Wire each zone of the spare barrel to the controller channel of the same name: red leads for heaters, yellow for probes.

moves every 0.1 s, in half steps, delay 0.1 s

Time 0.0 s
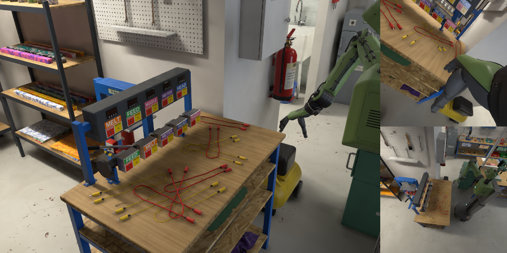C528 R620685580500600500417500556095t515488623i521606624m504606625r487607622e685582586

hold
R500494500
R500480500e500480500
R500464500e500464500
R500454500e503458500
R500456500e503456500
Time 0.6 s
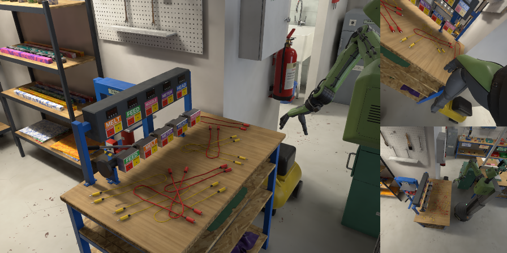C528 R620682580500600500417500556095t515488623i521606624m504606625r487607622e685578586

R500468500e500468500
R500486500e500486500
R500498500
hold
hold
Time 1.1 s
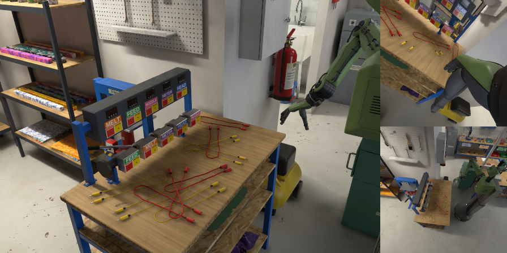C528 R620675580500600500417500556095t515488623i521606624m504606625r487607622e685571586

hold
Rm500498500
Ri498500500m500481499r500489501
Ri496500500m500456485r500458494
Ri495500500m502445462r502437467
Rm502459456r503449447
Ri498500500m502482469r502477457
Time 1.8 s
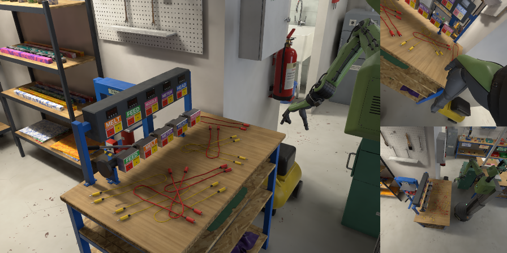C528 R620675580500600500417500556080t515488623i517606624m504562610r488563614e685571586

Rr501496479
Rm500499493r500499493
Rr500500495
R500498503
R500496513503506502500
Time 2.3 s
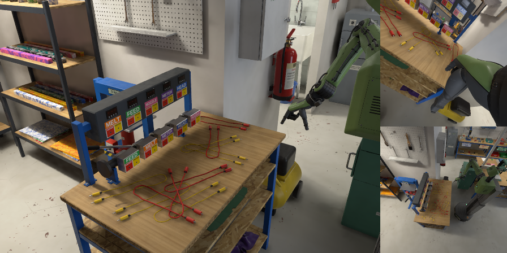C528 R620675580500600500417500556071t515488623i516605624m506544576r490539568e685571586

R498490532506514505500
R498484552510522510500
R501478574515530514500
R507472592519538518500
R516464606521546522500
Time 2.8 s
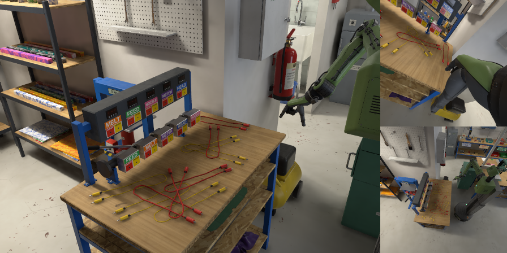C528 R620672591494600507427491568071t515488623i516605624m506543575r490540566e690573585

R527460615522556524500
R542456619522562527500
R556456620521568529500
R574464613518572532500e553578468
R585472602517578534500e552596459
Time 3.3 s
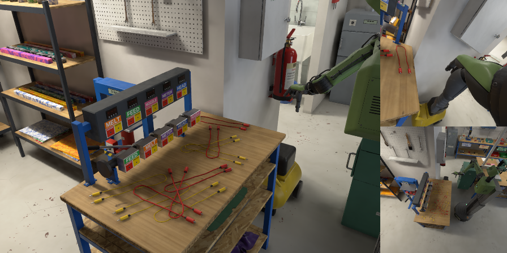C528 R628662622482593532475464590071t515488623i516606624m506543575r490540566e704583580

R594486584513580535500
R596500565510582536500
R592518544504580534500
R582538521500578533500
R569552503495576532500
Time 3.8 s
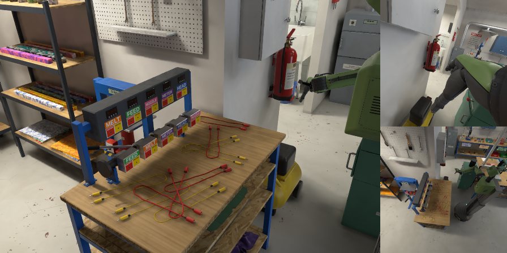C528 R651661643486584553550460577071t515488623i516606624m506543575r490540566e711610570

R550558491493574532500
R528560487491568531500
R506560482491560528500
R488558476489552524500
R475554470487544523500
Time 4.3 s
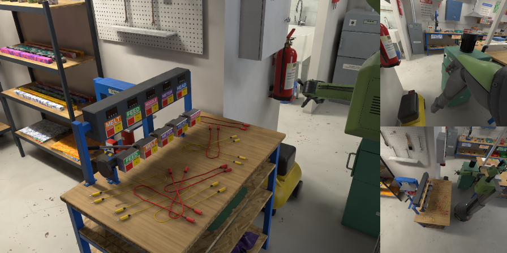C528 R662676642496585553594486530071t515488623i516606624m506543575r490540566e698634563

R465546467488538519500
R461538469488532516500
R463532473489524511500
R467524477491518508500
R475514483492512507500
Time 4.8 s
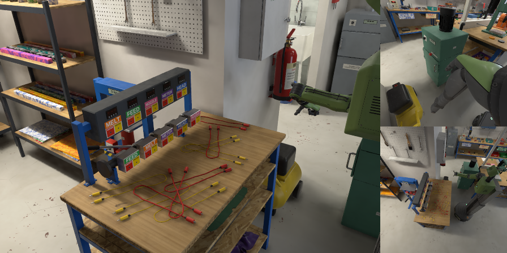C528 R655687634498589545600502500071t515488623i516606624m506543575r490540566e681644561

R485508490495506503500
hold
hold
hold
B500500502
B500500509
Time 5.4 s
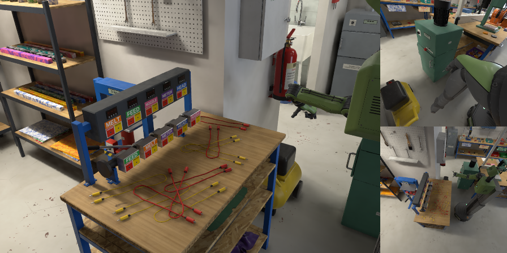C528 R650690631498591540600506492071t515488623i516606624m506543575r490540566e677646561

B500500520
R498500499 B500500531
B500500541
R497498498 B500500550
B500500559
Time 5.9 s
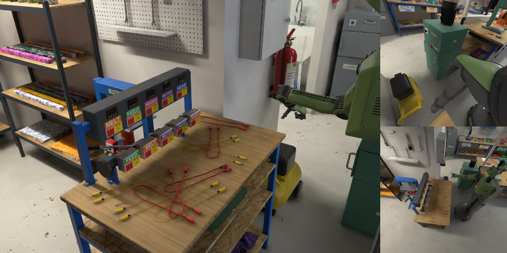C528 R633690630494591540600506502071t515488623i516606624m506543575r490540566e668646562

B500500565
R498500499 B500500571
B500500576
B500500580
B500500582
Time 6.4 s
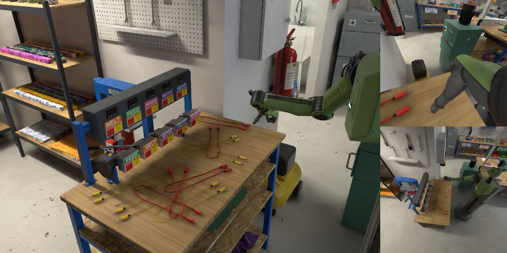C528 R590690619484591537596506528071t515488623i516606624m506543575r490540566e643646563

B500500582
B500500582
B500500580
B500500577
B500500573
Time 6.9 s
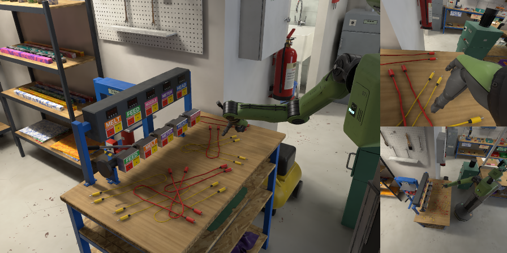C528 R546690593474591531584506555071t515488623i516606624m506543575r490540566e613646555

B500500566
B500500558
B500500550
B500500542
R500500500 B500500532
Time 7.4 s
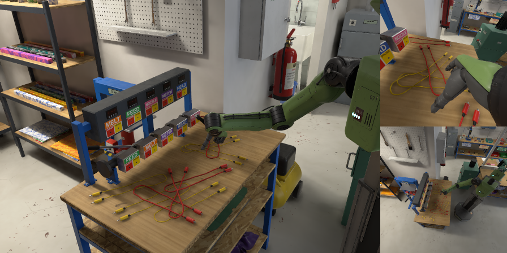C528 R520690566467591524570506572071t515488623i516606624m506543575r490540566e592646543

B500500522
R502500501 B500500511
B504500503
R500500503 B514500498
B527500496
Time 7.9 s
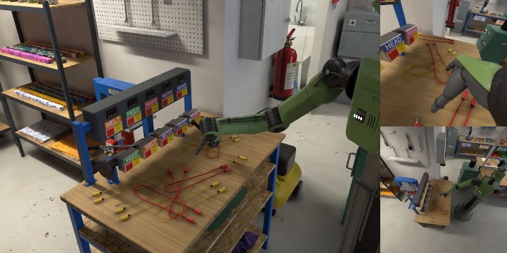C528 R514690558466591522565506575071t515488623i516606624m506543575r490540566e586646538

R492502497500502500500 B540500495
B551500494
B559500493
B563499492
B564499492
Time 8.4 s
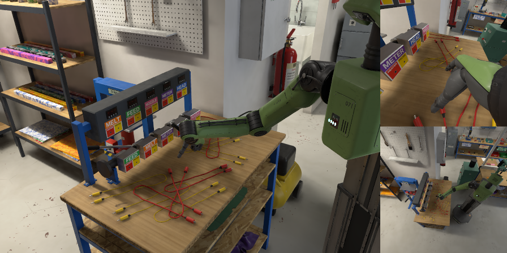C528 R492690553466591523567506574071t515488623i516606624m506543575r490540566e566646532

R502500501 B562499494
B556500496
B547500496
B536500496
B523500496
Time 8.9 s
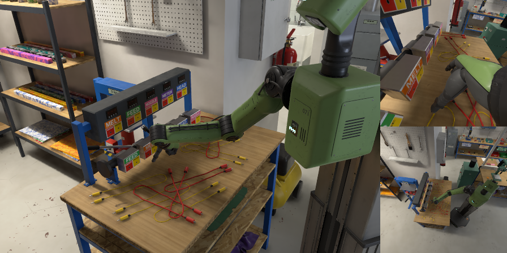C528 R467691547467591524569506572071t515488623i516606624m506543575r490540566e539646524

B510500498
hold
hold
hold
hold
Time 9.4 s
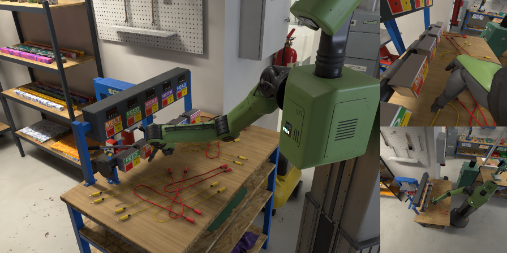C528 R463690547467591524569506572071t515488623i516606624m506543575r490540566e534646523

hold
R515520481498512503500t500508501i500492501
R532542462496526505500t500512501i500489501
R540562455495536503500t500512501i500488501
R534568460494540498500t500510498i499487492
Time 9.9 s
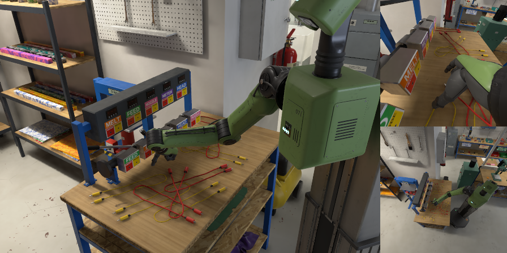C528 R467696542468591526577509563057t515497624i516596625m506543575r490540566e535648520

R520552478496534489500t500511491i500486486
R508528493495526484500t501513483i501488483
R503510500497514488500t500510485i501490490
Rt500511490i501490496
Rt501511496i501490499
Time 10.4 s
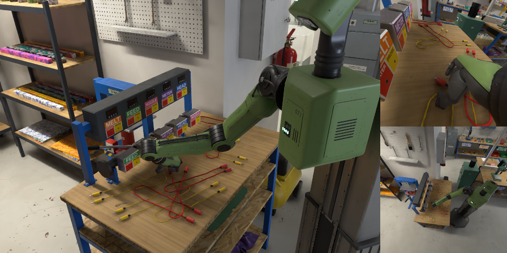C528 R472706538483594529590503543029t516515608i516576608m506543575r490540566e529650512

Rt502510499i501495500
R500500500500500500500t501502500i501496500
Rt500499500i500498500
Rt499499500
Rt500503500
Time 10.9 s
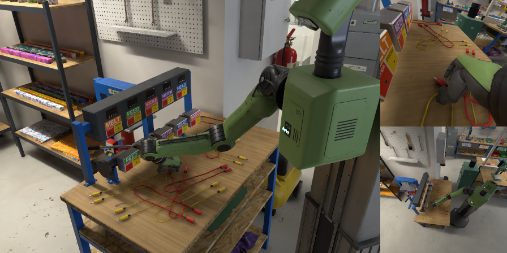C528 R472706538483594529590503543016t517524607i517567608m506543575r490540566e528650512

Rt500501499i500498499
R503504502501508498500t500502500i500499500
R506510505502518497500t500503499i500496499m500500499r500500499
R506518505502522494500t501508498i502492497m500500497r500500497
R506524502501520496500t500501500i500501500m501500500r500501500
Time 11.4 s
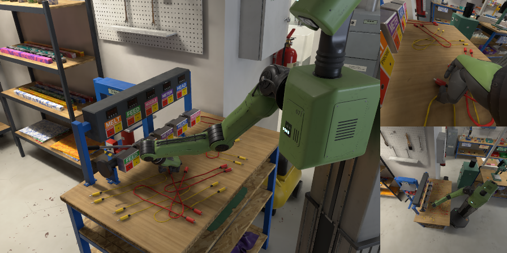C528 R473707539487594531594501535012t517527606i518565607m506543574r490540566e527649511

R503524500498514496500t500499501m500500501r500500501
R501520498497508498500
R501512498498504499500
hold
R500500500
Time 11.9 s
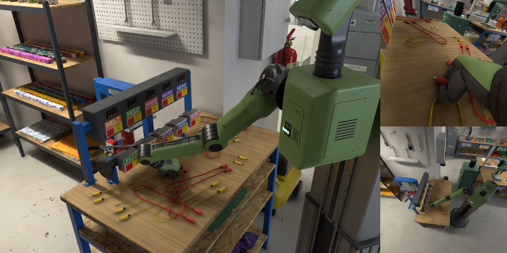C528 R474712539492595531597499526012t517527606i517567608m506543574r490540566e521647507

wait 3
Rt500505500i500495500
hold
hold
Ri501495500
Rt500502500i501495500
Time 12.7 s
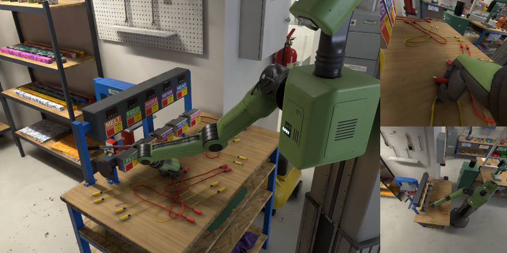C528 R473712539492595531597499526006t517531607i518563608m506543574r490540566e521647507

Rt500502500i501495500
Rt500501499i500497499
Rt501509495i501491495m500500498r500501498
Rt502516492i503485491m500500497r500500497
Rt502517491i503484490m500500497
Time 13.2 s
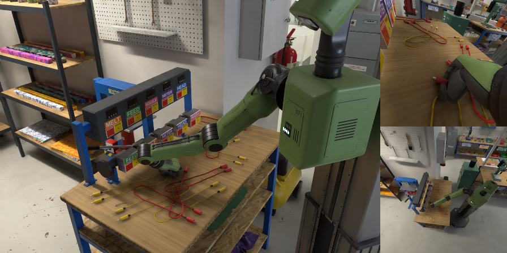C528 R473712539492595531597499526003t517532606i518559608m506543574r490540566e521647507

R501494498500498500500m500500497r500500497
R505482497503492502500t502516492m500500497r500500497
R508474496503482505500i502484490m500500497
R510472497501466508500m500500497r500500497
R508472496498456509500
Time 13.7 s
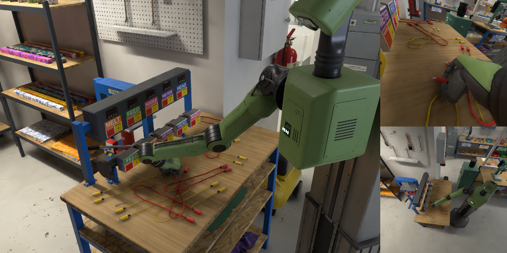C528 R474709539489594532595500532001t517534606i520558608m506543568r490540561e526649509

R509474495498456506500m500500497r500501497
R507478495499468504500
hold
R501496498500496500500m500501498r500501498
hold
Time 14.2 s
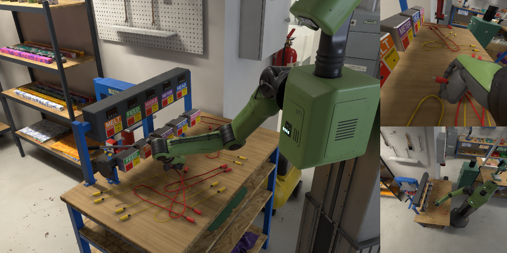C528 R475703538475593526581505559001t517534606i519558608m506543565r490541558e539652517

R500500500
hold
hold
R490484500501488511500
R477464494502478520500t502519489i503481488m500501499r500501500
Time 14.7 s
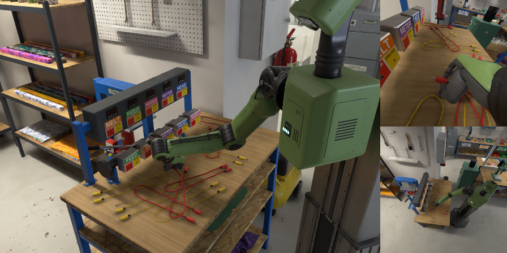C528 R475703538475593526580505559002t517534606i519558608m506544563r490542556e539652517

R456450478498474519500t503520488i504481487
R434448458490476513500
R415462444485482506500i504480487
R407484437479488501500
R408506436476490499500
